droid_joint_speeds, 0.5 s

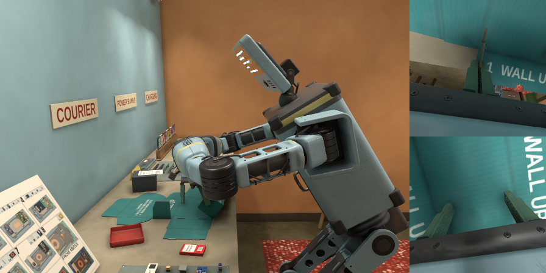R joints 99 26 -76 99 78 -77 -19, 495 -19 17, 1 35 -94, 100 -2 0, 90. L joints 109 32 -80 104 100 -103 72, 426 130 72, -33 1 -94, -1 -100 -1, 3. Torso joints 363. Base. Camera 292 1267 494, 12 -98 -16, -99 -11 -4

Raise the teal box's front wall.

[0.00, 0.00, 0.00, 0.01, 0.00, 0.00, 0.01, 0.18, 0.03, -0.16, -0.18, -0.52, 0.19, -0.02, -0.35, 0.96, -0.002, 0.000, 0.000, 0.000]
